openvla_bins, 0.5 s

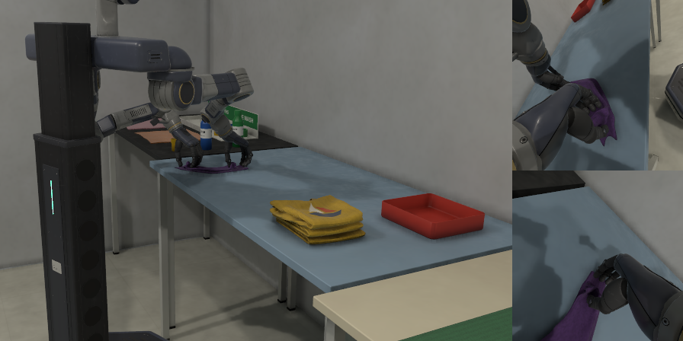R -77 -27 2257, -2 97 25, 85 -12 52, 38, tips 15 20 124, 21 73 125, 4 73 125, -13 73 122, -28 75 109. L -264 -25 2237, -3 97 25, -91 -13 39, 38, tips 15 -20 124, 21 -73 125, 4 -73 125, -13 -73 121, -28 -76 109. Base. Camera 564, 2 -97 -25

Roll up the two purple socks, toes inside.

131 128 129 128 128 128 101 128 128 128 128 128 128 128 128 128 128 128 128 128 128 128 125 128 129 128 128 128 100 128 128 128 128 128 128 128 128 128 128 128 128 128 128 128 128 128 128
